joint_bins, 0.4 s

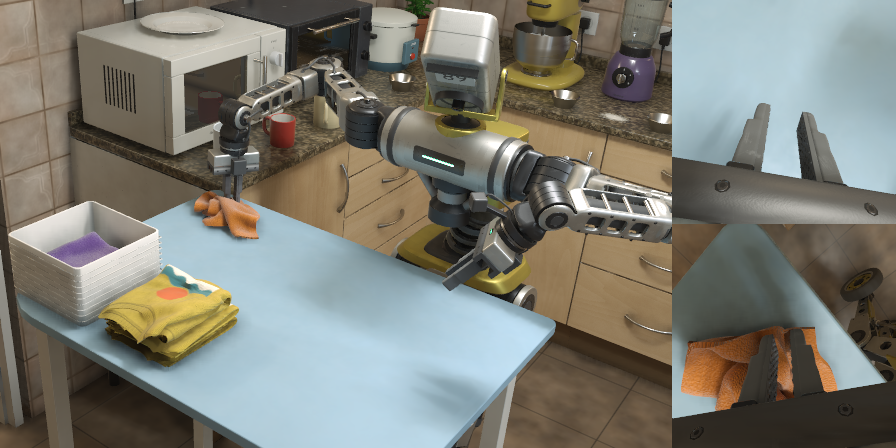R joints 86 128 -94 125 -92 81 113, 175 -503 17, 4 -1 -100, -90 44 -4, 13. L joints 129 79 -113 123 -58 63 -28, 384 206 183, 24 -60 -76, -93 -37 0, 26. Torso joints 397. Base. Camera 1507 774 906, -72 -52 -46, -61 79 6

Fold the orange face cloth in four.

128 124 128 125 129 129 127 18 128 128 128 128 128 128 128 59 128 128 128 128
